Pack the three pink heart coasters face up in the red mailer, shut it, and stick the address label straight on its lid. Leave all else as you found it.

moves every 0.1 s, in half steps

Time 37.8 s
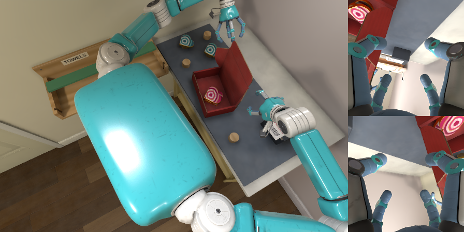C568 R584657322504578562457445572072t500457623i543500623m500542623r457500623e599622220 L564655407530578445508555583072t500542623i543500623m500457623r458500623e482635416

R503518518503514514500 L511518486494486513500
hold
R498498500 L498496498500498500500
hold
hold
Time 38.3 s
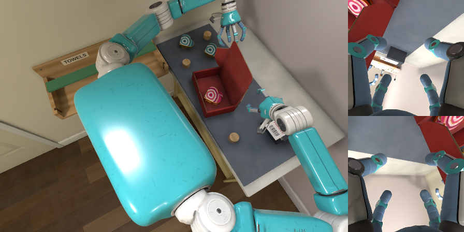C568 R585660325503578563468441574072t500457623i543500623m500542623r457500623e600624222 L567659404529578444496559581072t500542623i543500623m500457623r458500623e484636415

hold
hold
R470506516498506513500 L483506473496492511500
R447516533499512527500 L468516451490484522500
R455518539499516529500 L475520452488482525500
R472518534499516527500 L488518458488484525500
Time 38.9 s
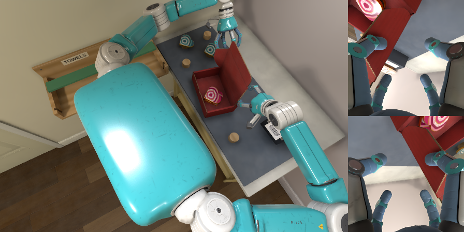C568 R578663330496578563481438576072t500457623i543500623m500542623r457500623e600628229 L562662398526578443483562577072t500542623i543500623m500457623r458500623e480639417

R468518522499510516500 L484518458493490516500
R454520515 L468520461
R449526508 L460526471500500500500e463534507
R453534501 L461532479
R462538495i503500500 L467536486
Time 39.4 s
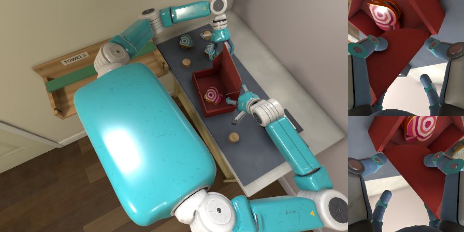C568 R568669335493578563491437577072t500457623i541500623m500542623r457500623e599634236 L555669389522578441473563573072t500542623i542500623m500457623r458500623e473646418

R466538494i503500500 L470536492i501500501
R472538491i503500500 L472538493i501500501
R478538490i502500501 L475536497i501500501
R481534487i502500501m500497499 L478532502
R485528485 L481528508i501500500m500502500
